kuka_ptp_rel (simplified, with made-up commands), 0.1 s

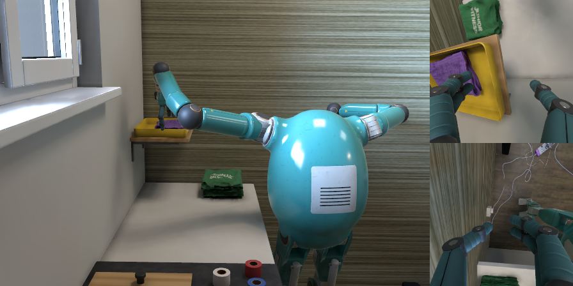R joints 78 77 -61 125 -84 90 65, 363 -240 193, 0 0 -100, -100 -1 0, 29, tips 0 -24 145, 12 22 147, -12 22 147. L joints 109 137 -77 95 -65 103 146, 216 601 408, 34 -10 -93, -86 36 -36, 100, tips 0 59 146, 12 -58 147, -12 -58 147. Torso joints 486. Base. Camera -1625 669 702, 97 -15 -21, -15 -99 1

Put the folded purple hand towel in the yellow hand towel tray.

R: PTP_REL {A1 -0.09, A2 -0.10, A3 -0.09, A4 -0.12, A5 -0.06, A6 -0.03, A7 -0.06}
R: GRIP(29.0)
L: PTP_REL {A1 0.32, A2 1.69, A3 -0.77, A4 1.00, A5 0.17, A6 -0.29, A7 -1.00}
L: GRIP(100.2)
